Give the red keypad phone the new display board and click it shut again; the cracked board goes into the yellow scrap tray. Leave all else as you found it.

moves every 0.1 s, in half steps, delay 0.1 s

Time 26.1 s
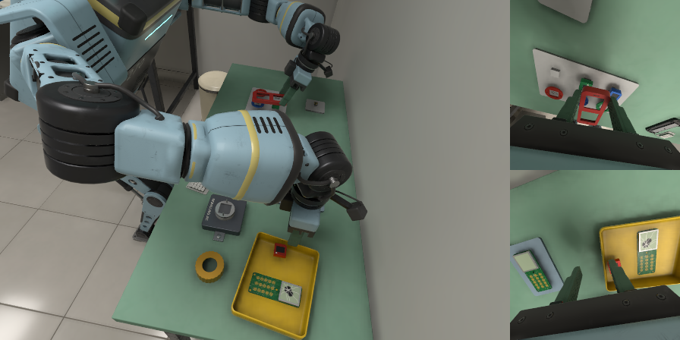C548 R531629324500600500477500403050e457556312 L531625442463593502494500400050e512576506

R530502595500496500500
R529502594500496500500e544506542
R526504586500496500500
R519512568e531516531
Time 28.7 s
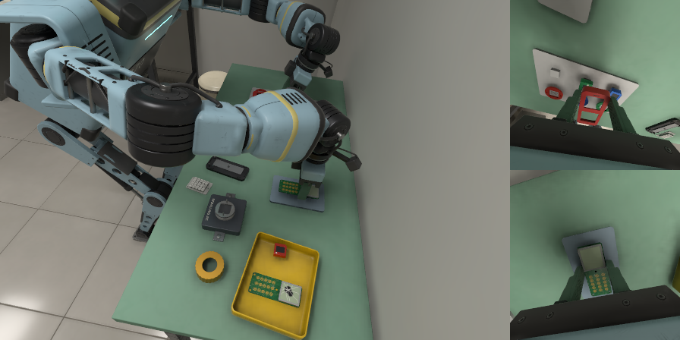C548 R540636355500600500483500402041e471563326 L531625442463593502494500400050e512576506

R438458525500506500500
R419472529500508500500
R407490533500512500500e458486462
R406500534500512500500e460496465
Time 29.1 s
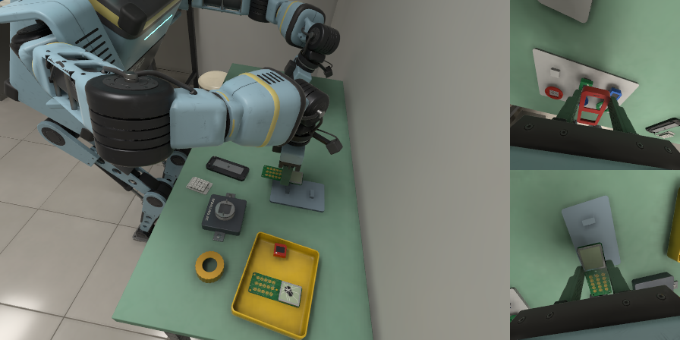C548 R523629362500600500476500403041e462557317 L531625442463593502494500400050e512576506

R406502534500510500500e467496473
R404502536500512500500e470494477
R407502536501512502500e473494481 Le500504500
R419510532501508502500e480498487
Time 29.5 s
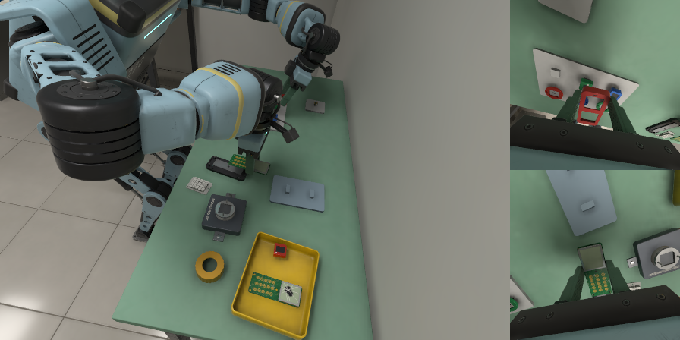C548 R505629369501600500469500405041e457556312 L532625442463593502494500400050e512575506

R433522524501508502500e488508491
R461524515e496510495
R485526507e504508502
R497520502e506510501
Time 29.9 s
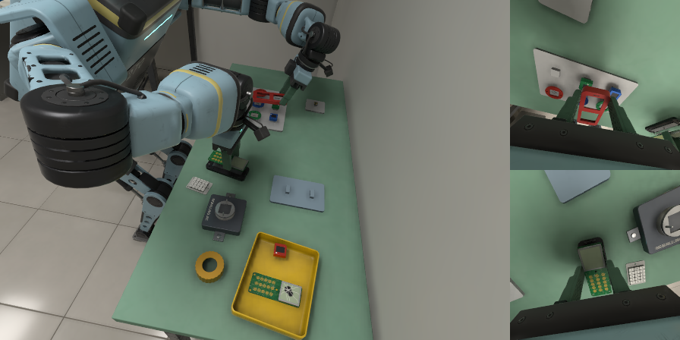C548 R493634373500600500464500407041e454556310 L531625442463593502494500400050e512576506

hold
hold
hold
R499504498
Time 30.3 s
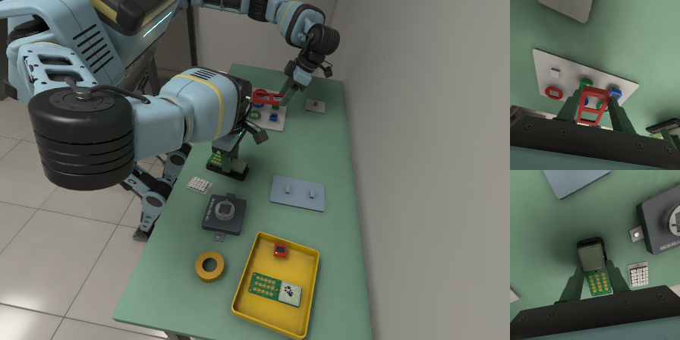C548 R493636373500600500464500407041e454558310 L531625442463593502494500400050e512575506

R498510497500502500500
R499512498
R500510500
R500510500
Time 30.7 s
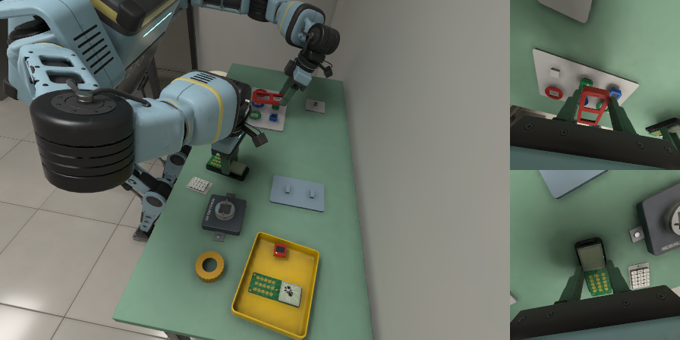C548 R492638373500600500464500407041e454558310 L531625442463593502494500400050e512575506

R500510500
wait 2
R500508500
R500504500
hold
R498502501
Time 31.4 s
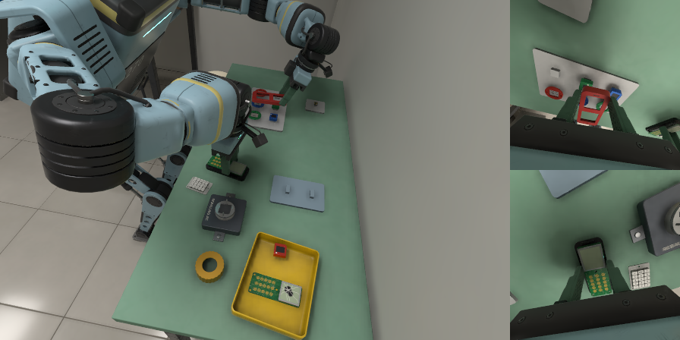C548 R492638373500600500464500407041e454558310 L531625442463593502494500400050e512575506

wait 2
R501502502
R503502500
R502502499
R500500497
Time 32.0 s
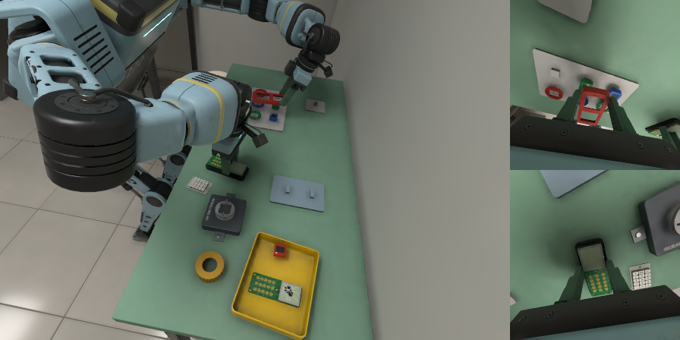C548 R493638373500600500464500407041e455558310 L531625442463593502494500400050e512575506

R498500497
hold
R498500501
hold
hold
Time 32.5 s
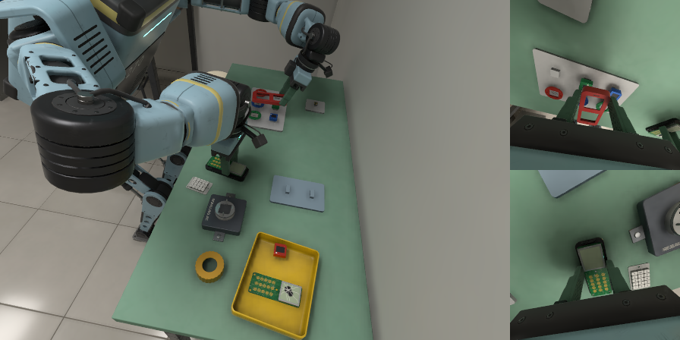C548 R492638373500600500464500407041e454558310 L531625442463593502494500400050e512575506

hold
R501504502
R501506502
R500504500
hold
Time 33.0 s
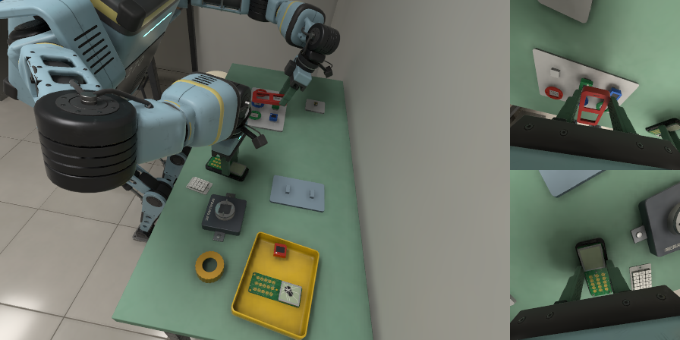C548 R492639373500600500464500407041e455559310 L531625442463593502494500400050e512575506

hold
R500500500500500500509
hold
hold
hold
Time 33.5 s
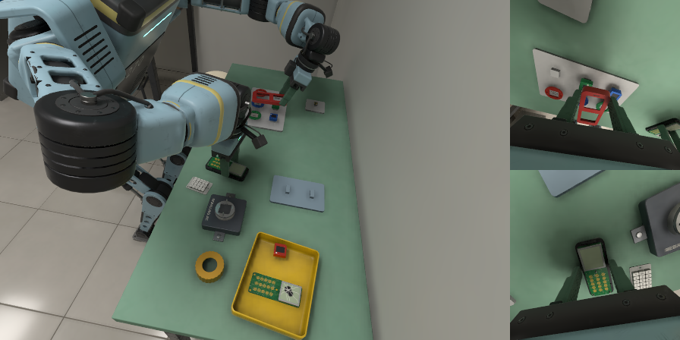C548 R492639373500600500464500407050e455559310 L531625442463593502494500400050e512575506

R499494498
R498480497
R481474485500500500492
R455474464
R434484447e416506453
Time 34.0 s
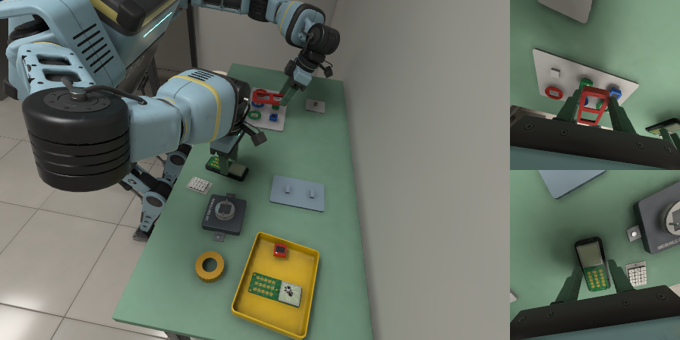C548 R491635372500600500464500407042e452557309 L532625442463593502494500400050e512575506

R428494442498498501500e409518454
R438504452
R460510468
R477512483500500500500
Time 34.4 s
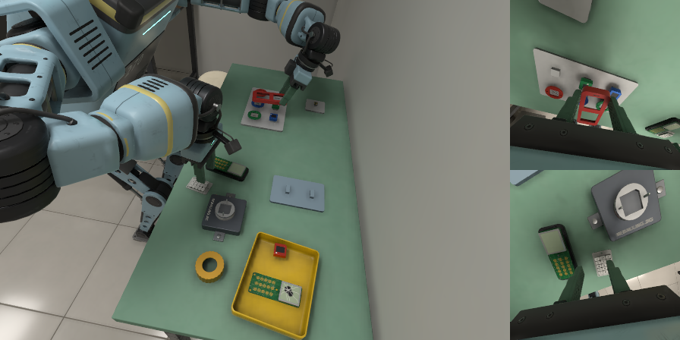C548 R476633360500600500465500406042e433559299 L532624442463593502494500400050e512574506

hold
R499500498
hold
hold
R501514502
